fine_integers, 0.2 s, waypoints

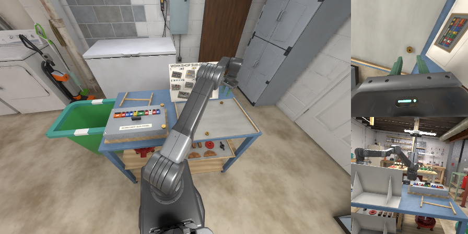R 579 -533 115, -1 0 -100, 93 38 -1, 38. Camera -90 -18 667, 66 -12 -74, -18 -98 0
57924,-53312,11496,-17482,-25997,11,3835

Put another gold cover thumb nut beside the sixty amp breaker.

57996,-53496,8385,-17525,-26032,40,3834
